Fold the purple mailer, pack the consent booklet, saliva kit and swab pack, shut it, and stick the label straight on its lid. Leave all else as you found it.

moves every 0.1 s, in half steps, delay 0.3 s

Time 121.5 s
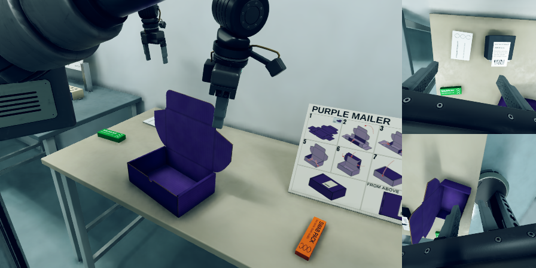C527 R508557381490598515480513403034e521480311 L448566563510599506574497433110e385482540

L501632498496496505500
L502634496496494505500
L502632496496494505500
L502630496498496506500
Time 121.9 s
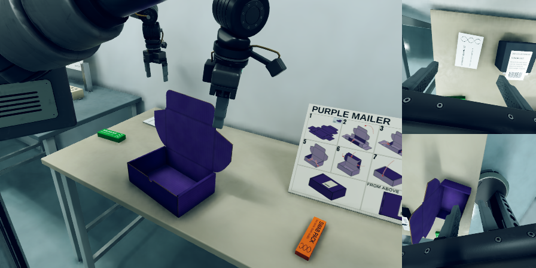C527 R508558381490598515480512403034e521481311 L446590569505600504577499436110e391499542

L503626497498496504500
L503614497499498502500
L501596498
L501558498
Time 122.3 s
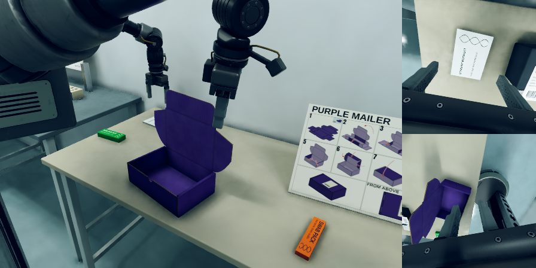C527 R508558381490598515480512403034e521481311 L446617569501600500579500439110e400517540

hold
hold
hold
hold
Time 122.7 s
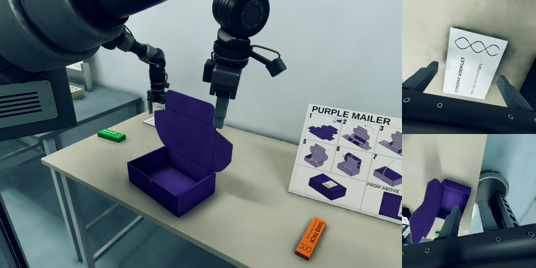C527 R508558381490598515480512403034e521481311 L446636569499600500580500439110e407532534

hold
hold
L501500503
hold
hold
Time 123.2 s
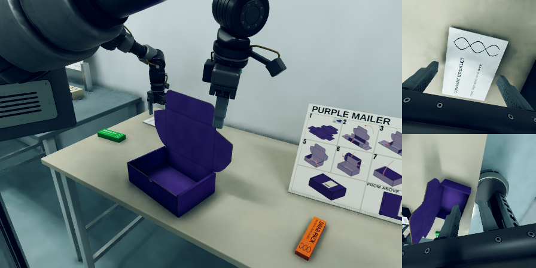C527 R508558381490598515480512403034e521481311 L447636569500600500580500440110e407532534

hold
L501510498
L502520494
L502524494
